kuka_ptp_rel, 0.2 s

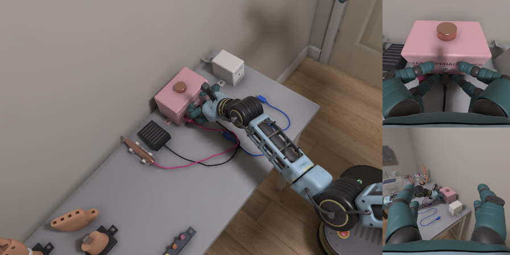R joints 11 29 17 141 -108 67 -99, 467 -180 1173, 74 67 -10, 67 -74 -1, 112, tips 19 -66 131, 19 66 131, -19 66 131, -19 -66 131. L joints 41 12 -34 69 13 -45 110, 726 115 880, 81 -18 -55, -21 -98 0, 36, tips 19 26 111, 19 -26 111, -19 -20 128, -19 21 127. Torso joints 679. Base. Camera 363 552 1726, 35 -36 -86, -87 -46 -16

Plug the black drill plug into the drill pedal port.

L: PTP_REL {A1 -1.60, A2 1.36, A3 0.16, A4 2.82, A5 0.75, A6 -0.64, A7 -0.46}
L: GRIP(36.3)
L: SET_middle({middle_x 0.0, middle_y -0.3, middle_z 2.0})
L: SET_ring({ring_x 0.0, ring_y -1.5, ring_z 3.1})
